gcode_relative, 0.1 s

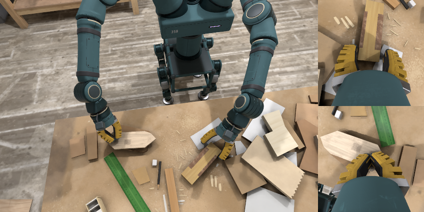R 730 -435 47, 53 23 -82, 39 -92 0, 0. L 815 -77 24, 43 -56 -71, -79 -61 0, 57. Camera 1000 -258 729, -48 1 -88, 12 99 -6

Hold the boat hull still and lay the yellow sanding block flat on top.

T1 G91 G1 X0.0 Y-0.1 Z0.0
T2 G91 G1 X0.3 Y0.1 Z-0.3 A0.0 B0.0 C0.0 S26.3
